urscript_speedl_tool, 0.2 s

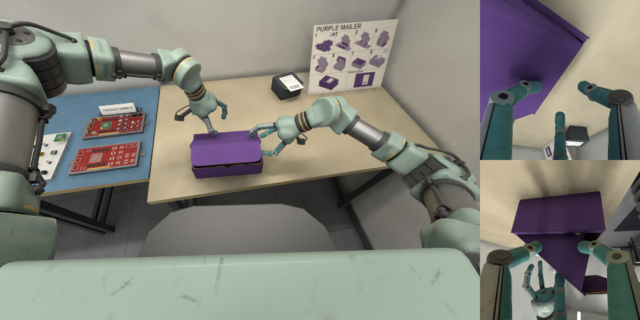R 69 506 401, -74 66 10, -40 -33 -85, 64, tips 0 -40 147, 35 20 146, -35 20 147. L -97 496 480, 22 97 14, -89 13 44, 64, tips 0 40 147, 35 -20 146, -34 -20 147. Base. Head -2 57. Camera 631, 0 85 53, 100 0 0

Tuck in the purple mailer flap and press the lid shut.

speedl(in_tool([0.000, 0.000, 0.000, 0.00, 0.00, 0.00]), a=5) # right
rq_move(147) # right
set_thumb([0.000, 0.000, 0.000]) # right
set_index([0.000, 0.000, 0.000]) # right
set_middle([0.000, 0.000, 0.000]) # right
speedl(in_tool([0.003, 0.002, 0.003, 0.00, 0.00, 0.00]), a=5) # left
rq_move(141) # left
set_thumb([0.000, 0.000, 0.000]) # left
set_index([0.000, 0.000, 0.000]) # left
set_middle([0.000, 0.000, 0.000]) # left
set_base([0.000, 0.000, 0.00])
set_head([0.00, 0.00])
